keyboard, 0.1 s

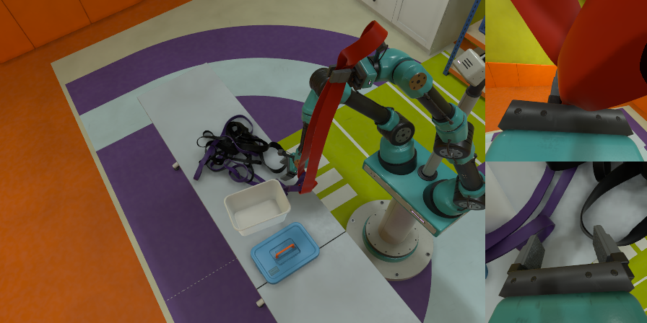R 37 1724 1034, -64 77 2, 4 0 100, 84. L 169 813 786, -95 -19 -25, -25 0 97, 11. Camera 1805, -8 84 54, 100 10 0

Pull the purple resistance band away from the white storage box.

R> f1 s1 L> x5
